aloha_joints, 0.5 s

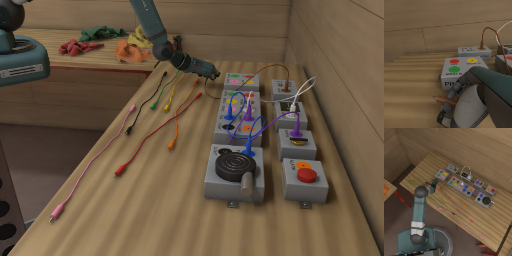R joints 16 55 103 -34 60, 703 -148 28, 62 36 -70, 50 -86 0, 0, tips 18 36 106, 18 57 107, 6 45 63. Torso joints 681. Base. Camera -119 -1151 481, 53 71 -46, 81 -59 0
[0.282, 0.964, 1.797, -0.601, 1.045, 0.00, 0.018, 0.036, 0.106, 0.018, 0.057, 0.107, 0.006, 0.045, 0.063, 0.681, 0.000, 0.000, 0.000]

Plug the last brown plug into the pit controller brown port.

[0.320, 0.838, 1.852, -0.542, 0.961, 0.00, 0.018, 0.043, 0.103, 0.020, 0.050, 0.104, 0.006, 0.045, 0.063, 0.681, 0.000, 0.000, 0.000]
